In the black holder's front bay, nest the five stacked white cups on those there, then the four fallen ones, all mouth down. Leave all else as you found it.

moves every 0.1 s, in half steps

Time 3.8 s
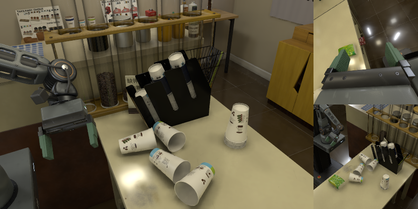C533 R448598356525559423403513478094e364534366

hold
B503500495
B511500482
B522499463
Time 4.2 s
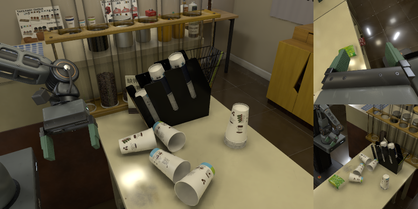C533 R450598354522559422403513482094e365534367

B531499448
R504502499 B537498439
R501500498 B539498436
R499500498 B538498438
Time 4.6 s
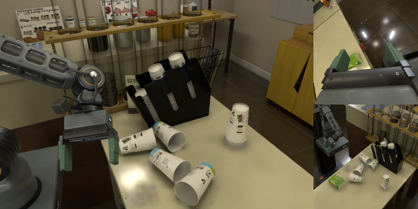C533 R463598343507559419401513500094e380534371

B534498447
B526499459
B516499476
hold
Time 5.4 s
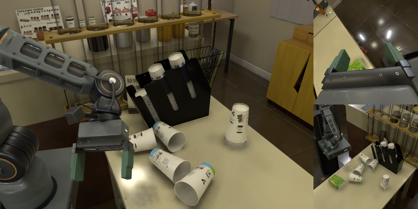C533 R469598336499559419401513510094e392534373

hold
E505501
E526503
E558506
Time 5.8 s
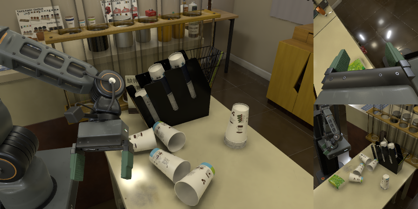C533 R469598336499559419401513510094e392534372

E590509
E610511
E612511
E596509
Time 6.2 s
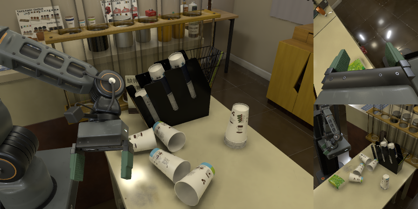C533 R469598336499559419401513510094e392534372

E563506
hold
hold
hold
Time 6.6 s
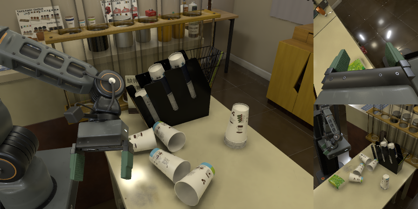C533 R469598336499559419401513510094e392534372

hold
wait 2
R519502514500492500485
R542504532500482502500
R561506548501474504500
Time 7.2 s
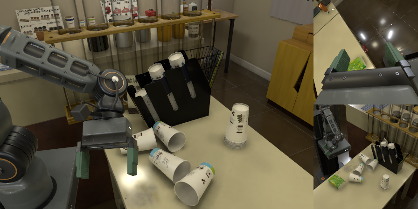C533 R473598339504558419401512504091e394534372

R573508559501470504500
R582508567502466502500
R585508572502462502500
R586510576501462504500
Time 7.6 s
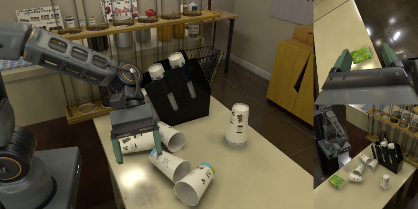C533 R490600353522559423403509480079e404534374

R585510578499462504500
R585510580500462502500
R583510579502460502500
R581510579501460504500
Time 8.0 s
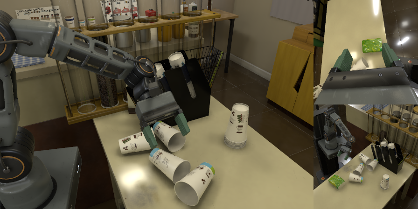C533 R505602368538560430410507457079e415536378

R581510581500462502500
R580510585500462502500
R578512584500460502500
R576512582500462502500
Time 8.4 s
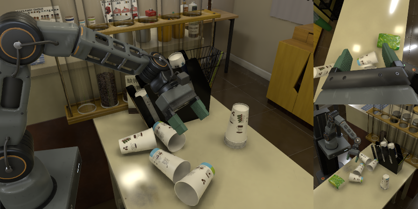C533 R525605389557561445428504431079e426540384

R576512584500462502500
R573514586500462502500
R572514585500460500500
R570514585500460500500
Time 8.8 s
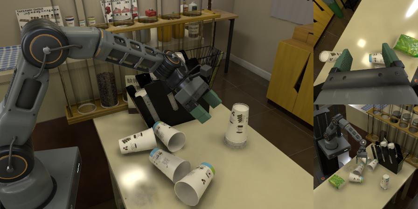C533 R540608408569562462450503413079e436545391

R568516584500462500500
R568518584498462498500
R566518582498460498500
R562520581498460498500
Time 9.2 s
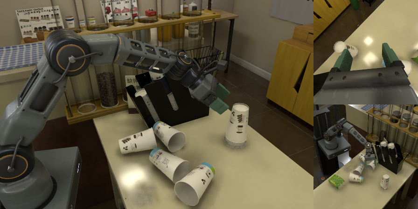C533 R555612426577562483477502403079e445554397

R559522578499462496500
R555526577499462494500
R554530573499462494500
R548532560499464494500
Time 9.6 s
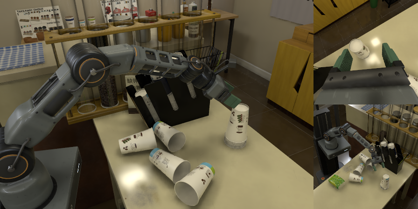C533 R566618443581559504505501400079e455565402

R543534548499470494500
R534532532499476494500
R525528518499482496500
R515516507
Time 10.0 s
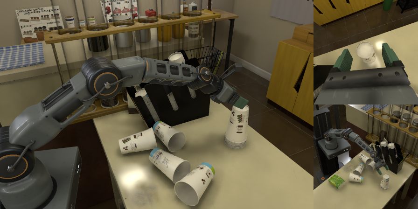C533 R574625451580556519523500403079e461575404

hold
hold
hold
R511520505501500496497
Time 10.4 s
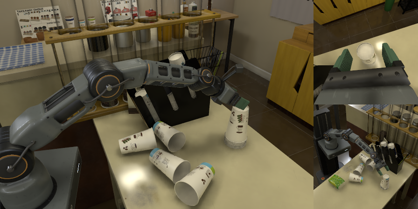C533 R575626452581556520524500403079e461576404

R521542509501500494496
R528558512504500493500
R528554512504500491497
R523544509502500492500
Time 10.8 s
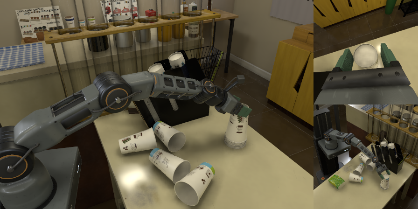C533 R580638454584551521524500403072e466587406

R517530508501500496497
R509516504500500498500
R504504501500500498497
R500498500
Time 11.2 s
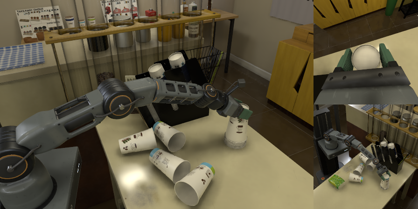C533 R582640455585549521524500403066e467593407

R498500500500500500497
hold
R500498500
R500494500
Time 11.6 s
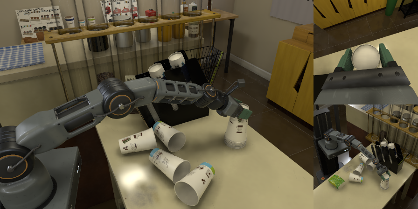C533 R582640455584549521524500403065e467593407

R500488500
R500480500
R500476500
R500484500
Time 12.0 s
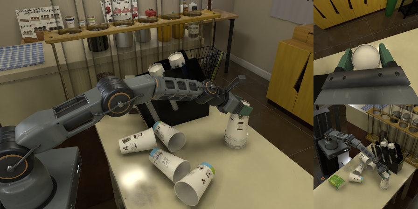C533 R582636455585549521524500403064e467591406

hold
hold
hold
R500498500
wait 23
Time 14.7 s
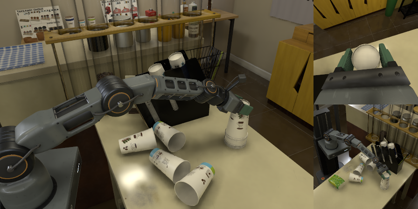C533 R582636455584549521524500403064e467591406

hold
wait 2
R500510500500500500509
R500520500
R500522500
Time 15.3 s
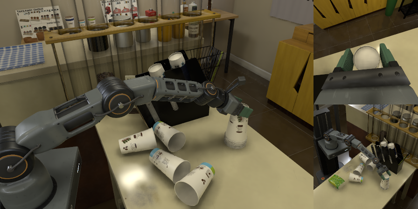C533 R582639455584549521524500403072e467592407

R500516500
R500510498
hold
hold
R500500500500500500497
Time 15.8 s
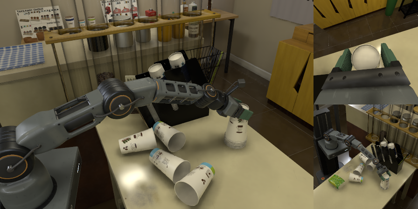C533 R582640455585549521524500403073e467593407

hold
R500500500500500500496
hold
R500500500500500500497
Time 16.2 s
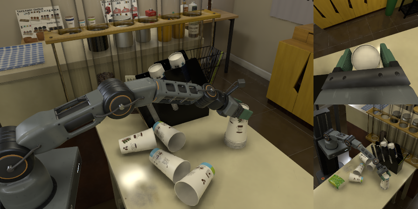C533 R582640455585549521524500403069e467593407

hold
R500500500500500500497
hold
R498498500
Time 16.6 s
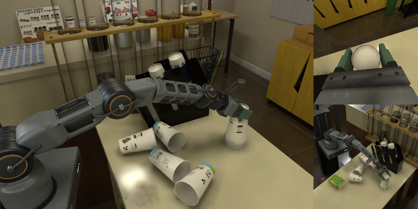C533 R582640455585549521524500403065e467593407

R498494500
R500486500
R500480500
R500476500
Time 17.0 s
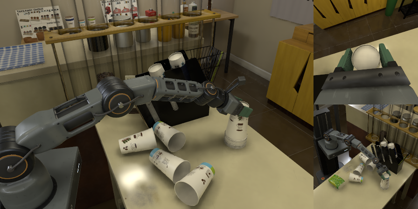C533 R582638455585549521524500403064e467592407

R500484500
hold
hold
R500500500500500500497
hold
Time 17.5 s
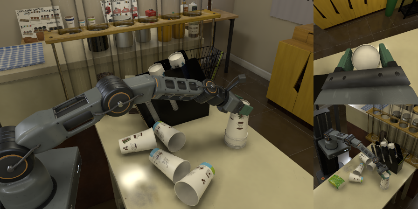C533 R582636455585549521524500403064e467591406

hold
hold
hold
R500500500500500500497
